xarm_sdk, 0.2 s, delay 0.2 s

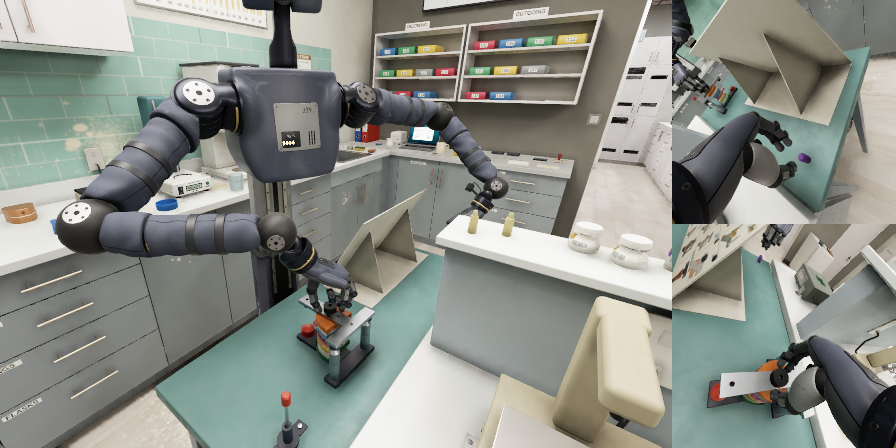R 396 -80 134, 1 -1 -100, 28 96 0, 35, tips 15 22 124, 24 72 126, 6 72 125, -10 40 63, -21 39 59. L 291 495 86, 0 0 -100, 33 95 0, 23, tips 15 -28 124, 24 -66 126, 6 -66 125, -10 -40 66, -21 -39 59. Base. Camera 867 -377 566, -77 51 -39, 55 84 1
right.set_servo_cartesian([396.4, -79.9, 133.8, -179.8, 0.4, 163.9])
right.set_gripper_position(307)
right.move_thumb(14.6, 22.2, 124.3)
right.move_index(24.0, 72.1, 125.5)
right.move_middle(6.4, 71.6, 125.4)
right.move_ring(-9.9, 40.4, 63.4)
right.move_little(-21.3, 38.7, 58.7)
left.set_servo_cartesian([290.7, 495.1, 85.7, 179.9, -0.3, 161.0])
left.set_gripper_position(206)
left.move_thumb(15.3, -27.8, 124.1)
left.move_index(23.6, -66.3, 125.8)
left.move_middle(6.1, -65.9, 125.2)
left.move_ring(-9.9, -40.4, 66.1)
left.move_little(-21.1, -39.2, 59.4)
base.move(0.0, 0.0, 0.0)

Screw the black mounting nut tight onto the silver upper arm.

right.set_servo_cartesian([394.6, -78.8, 132.7, -180.1, -0.1, 200.8])
right.set_gripper_position(213)
right.move_thumb(14.6, 27.2, 124.3)
right.move_index(24.0, 66.1, 125.5)
right.move_middle(6.4, 66.6, 125.4)
right.move_ring(-9.9, 40.4, 66.4)
right.move_little(-21.3, 38.7, 59.4)
left.set_servo_cartesian([290.9, 495.2, 85.8, 179.9, -0.3, 161.0])
left.set_gripper_position(205)
left.move_thumb(15.4, -27.6, 124.1)
left.move_middle(6.1, -66.0, 125.2)
left.move_ring(-10.0, -40.6, 66.0)
left.move_little(-21.4, -39.1, 58.9)
